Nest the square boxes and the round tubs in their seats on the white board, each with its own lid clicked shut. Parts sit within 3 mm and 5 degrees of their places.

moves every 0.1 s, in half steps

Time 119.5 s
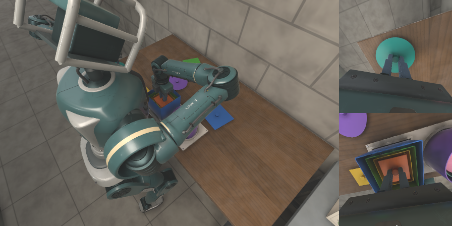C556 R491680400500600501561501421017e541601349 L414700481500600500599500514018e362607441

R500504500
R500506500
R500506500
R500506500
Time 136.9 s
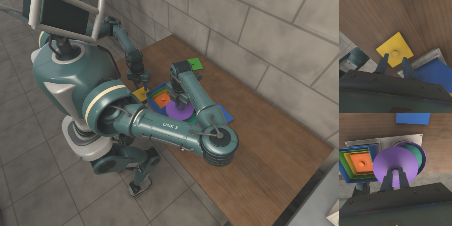C556 R511664374500600501572500431017e531605301 L460691424500600500597500477038e423636490

R502510502
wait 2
R500500500
hold
R500500498 L500502500
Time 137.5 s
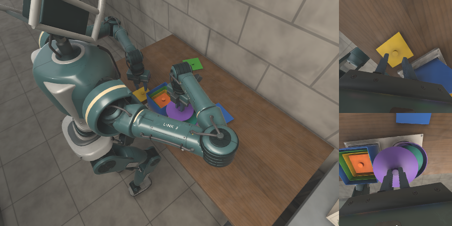C556 R511666374500600501572501431017e531605301 L460691425500600500597500477038e423636490

R508500492 L500512500
R516502482 L500522500
R525504477 L500530500
R529506473 L500534502
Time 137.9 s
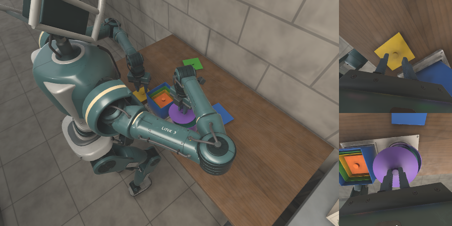C556 R515666370500600501572501431017e529607296 L460695425500600500597500477038e423638489

R523508479 L498530502
R512510488 L498520500500498500475
R504510496 L500510500
R502508498 L502506500
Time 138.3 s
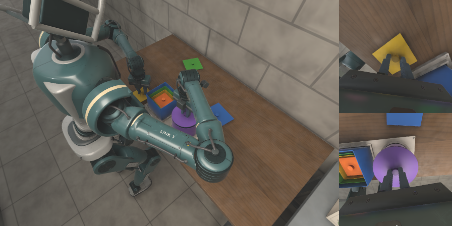C556 R518668368500600501572500431017e527608293 L460699425500600500598500478022e422640489

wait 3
L500500500500500500494
hold
hold
R500502502
R498504502
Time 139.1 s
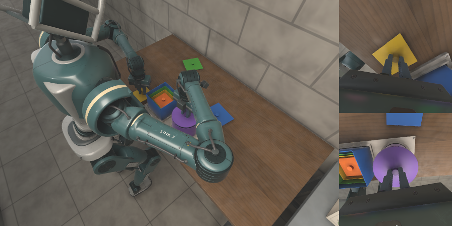C556 R518669368501600501572500431017e527609293 L460699425500600500598500478018e422640489

R498506500
R500508500
R500506500
R500504500500500500510
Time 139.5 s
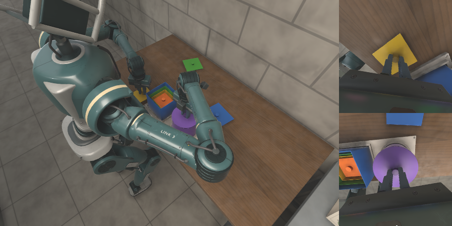C556 R518670368500600501572500431017e527609293 L460699425500600500598500478018e422640489

R500504500500500500507
hold
R500504500
R500506500
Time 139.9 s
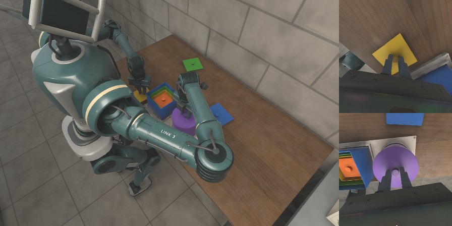C556 R518671368500600501572500431024e527609293 L460699425500600500598500478018e422640489

R500512498
R500518498e500498500
R498524498
R498530498
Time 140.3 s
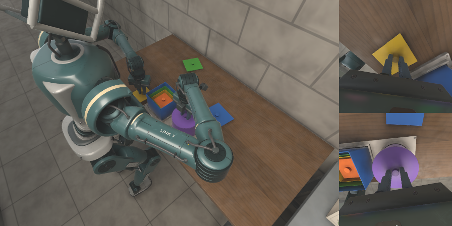C556 R518672368502600502572500431024e527609293 L460699425500600500598500478018e422640489

R498530496
hold
hold
R498514498 L502490500
R500498500 L502474500
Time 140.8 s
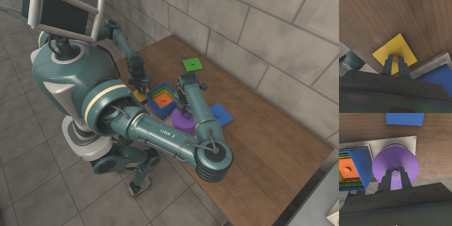C556 R518672368501600501572500431024e527609293 L460698425500600500598500478018e422640489

R500484500 L502446500
R500470500 L500424500
R500464500 L500408498
R500466500 L500404498
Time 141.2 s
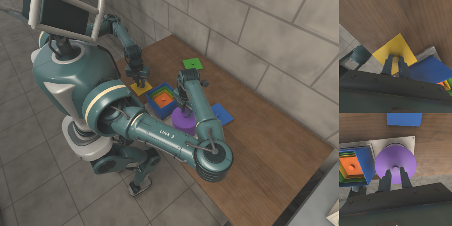C556 R518666368501600501572500431024e527608293 L460681425500600500598500478018e424633490

R500478500 L500406500
L498416500
L498440500
L500464500
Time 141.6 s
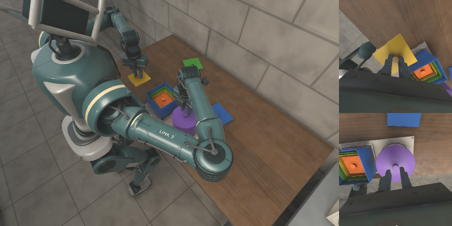C556 R518664368500600501572500431024e527607292 L460666425500600501597500478018e427624491

L502484500498500500500
hold
hold
hold
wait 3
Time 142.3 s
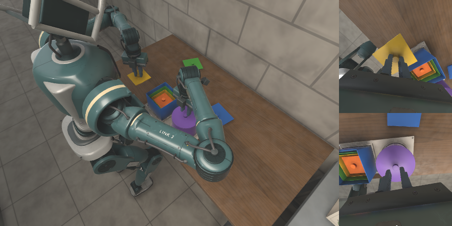C556 R518664368500600501572500431024e527607293 L460665425500600500597500478018e427623491

hold
B501498500
B505492500
B510483500
L504502498 B514475499
